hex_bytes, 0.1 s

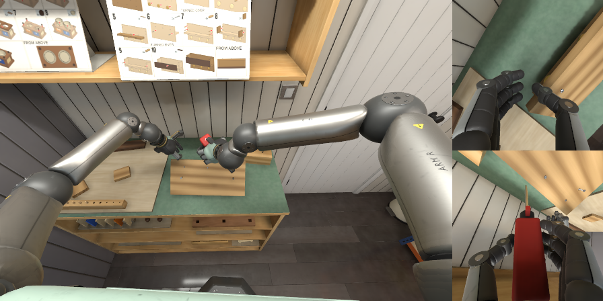R -65 489 469, -34 61 72, -73 31 -60, 35, tips 0 -27 144, 23 29 146, 0 27 146, -23 24 146. L -244 628 563, 22 91 37, 53 21 -82, 13, tips 0 16 145, 23 -15 146, 0 -15 146, -23 -15 146. Base. Head 2 47. Camera 1644, 0 73 68, 100 0 0

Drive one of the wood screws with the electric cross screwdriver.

7D99037F27DD793736D668008008008008008008008008008008008007F4802801800800800E3B800800800800800800800800800800800800800800800800800
